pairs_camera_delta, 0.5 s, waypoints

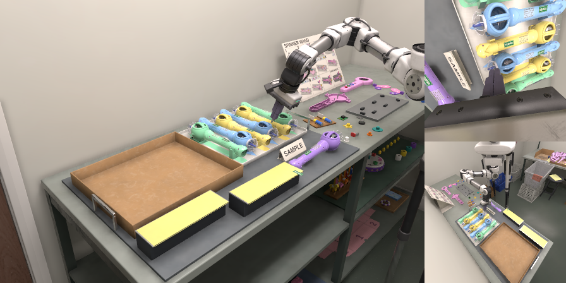R 225 -94 1322, -23 72 66, -65 -62 45, 0. Base. Camera 663, 0 -89 -46

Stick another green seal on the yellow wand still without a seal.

position x=-3 y=-43 z=+112 rotation rx=-8.6 ry=+3.0 rz=-7.4 grip=+1 | base forward=+0 left=+0 turn_left=+0.0
